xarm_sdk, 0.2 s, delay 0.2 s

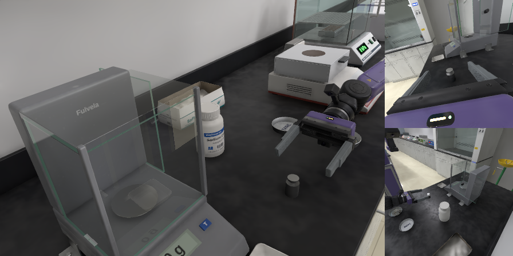R 608 266 71, 6 98 -21, 100 -6 0, 110. Camera 413 818 486, 60 -62 -50, -75 -66 -8
arm.set_servo_cartesian([608.1, 266.3, 71.3, -179.3, -77.8, 85.9])
arm.set_gripper_position(850)

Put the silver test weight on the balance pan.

arm.set_servo_cartesian([608.2, 296.6, 43.8, -181.2, -78.4, 87.8])
arm.set_gripper_position(434)
